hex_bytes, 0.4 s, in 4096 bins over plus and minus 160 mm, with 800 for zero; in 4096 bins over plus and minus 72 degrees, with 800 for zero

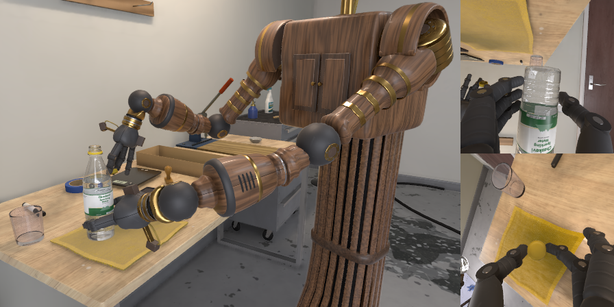R -369 326 996, -35 89 -30, -2 31 95, 25, tips 0 -23 145, 23 78 144, 0 20 146, -23 86 142. L -284 341 692, -81 38 46, -49 0 -87, 54, tips 0 41 144, 23 -29 146, 0 -30 147, -23 -31 147. Camera 499, 0 26 97, 100 -1 0

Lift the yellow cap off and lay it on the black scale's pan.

86BC9490B70185B8A0EB6800800800800800800800800800800800800800800800800800800B19800800800800800800800800800800800800
